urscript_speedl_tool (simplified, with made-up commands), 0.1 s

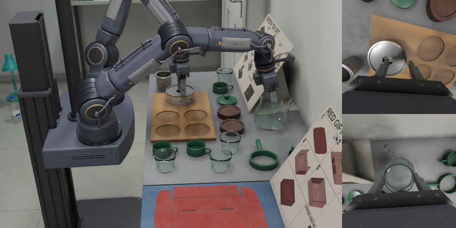R 330 758 1483, 21 98 2, 7 0 -100, 79. L 15 794 1672, 0 100 0, 14 0 -99, 55. Base. Camera 871, -2 48 88, 100 3 0

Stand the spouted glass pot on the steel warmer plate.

right: speedl(in_tool([-0.128, -0.144, -0.168, 0.16, -0.01, -0.69]), a=5)
right: rq_move(91)
left: speedl(in_tool([0.020, -0.161, -0.131, 0.00, 0.00, 0.00]), a=5)
left: rq_move(128)
set_base([0.000, 0.000, 0.00])
